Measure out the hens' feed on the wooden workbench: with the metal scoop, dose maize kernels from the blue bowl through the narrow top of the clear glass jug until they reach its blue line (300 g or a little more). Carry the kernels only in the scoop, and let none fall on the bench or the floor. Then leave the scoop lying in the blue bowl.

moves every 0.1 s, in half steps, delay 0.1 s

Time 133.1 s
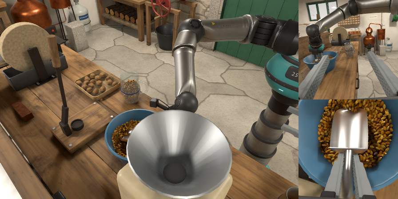C541 R504660370457590508551517584017e536577427 L605617363418492557557500582080e695653375

hold
hold
hold
hold
hold
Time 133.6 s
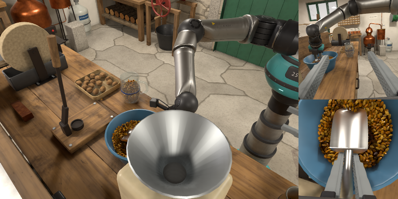C541 R504660370457590508551517584017e536577427 L605617363418492557557500582080e695653375

hold
hold
hold
hold
hold
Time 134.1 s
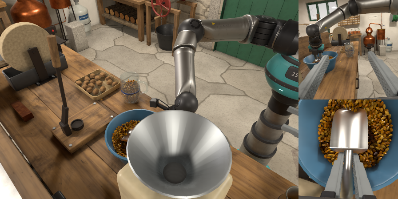C541 R504660370457590508551517584017e536577427 L605617363418492557557500582080e695653375

hold
hold
hold
hold
hold
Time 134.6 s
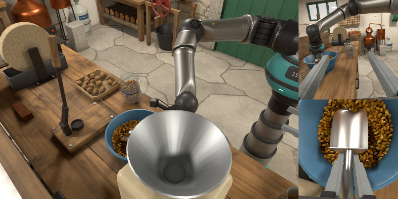C541 R504660370457590508551517584017e536577427 L605617363418492557557500582080e695653375

hold
hold
hold
hold
hold
